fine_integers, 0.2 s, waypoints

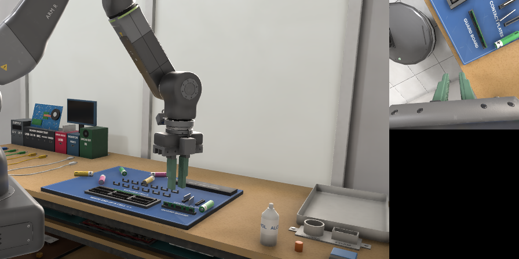R 479 -94 118, -1 0 -100, 100 1 -1, 19. Base. Camera -28 -804 368, 61 78 -14, 79 -61 5
47875,-9360,11808,-22048,-22338,148,1858,0,0,0

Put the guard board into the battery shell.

51771,-4842,8824,-19486,-24607,-29,1858,3,-3,1
